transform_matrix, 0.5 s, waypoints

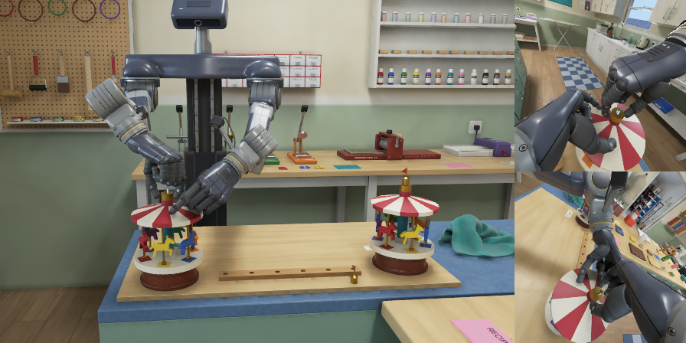R 687 -77 212, 1 3 -100, 30 95 3, 18, tips 16 24 124, 15 69 125, 7 44 71, -10 40 63, -22 41 57. L 692 -47 186, -13 -74 -66, -98 18 0, 43, tips 19 -7 125, 18 -86 126, 6 -44 70, -10 -41 62, -21 -40 56. Base. Camera 1675 20 470, -97 10 -21, 10 99 1
right matrix: -0.953 0.304 0.007 0.687 0.304 0.952 0.030 -0.077 0.003 0.031 -1.000 0.212; gripper: 0.018; thumb: 0.016 0.024 0.124; index: 0.015 0.069 0.125; middle: 0.007 0.044 0.071; ring: -0.010 0.040 0.063; little: -0.022 0.041 0.057
left matrix: -0.118 -0.984 -0.130 0.692 -0.648 0.176 -0.741 -0.047 0.753 -0.003 -0.658 0.186; gripper: 0.043; thumb: 0.019 -0.007 0.125; index: 0.018 -0.086 0.126; middle: 0.006 -0.044 0.070; ring: -0.010 -0.041 0.062; little: -0.021 -0.040 0.056
base: 0.000 0.000 0.000

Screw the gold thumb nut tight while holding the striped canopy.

right matrix: -0.950 0.312 0.018 0.686 0.312 0.949 0.046 -0.077 -0.003 0.049 -0.999 0.212; gripper: 0.022; thumb: 0.015 0.021 0.124; index: 0.015 0.073 0.125; middle: 0.006 0.044 0.074; ring: -0.010 0.040 0.065; little: -0.022 0.040 0.058
left matrix: -0.106 -0.984 -0.146 0.690 -0.659 0.179 -0.731 -0.049 0.745 0.018 -0.667 0.174; gripper: 0.039; thumb: 0.016 -0.009 0.125; index: 0.015 -0.084 0.126
